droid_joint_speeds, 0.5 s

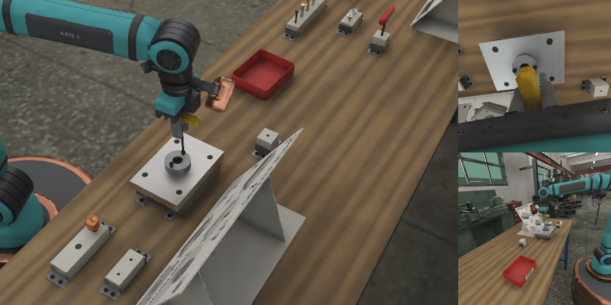R joints -43 -6 101 0 85 15, 451 361 158, 0 0 -100, -47 88 0, 17. Camera 1228 -81 1041, -55 41 -73, 58 82 2

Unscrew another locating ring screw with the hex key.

[-0.01, 0.01, -0.01, -0.01, 0.01, 1.74, 0.99]
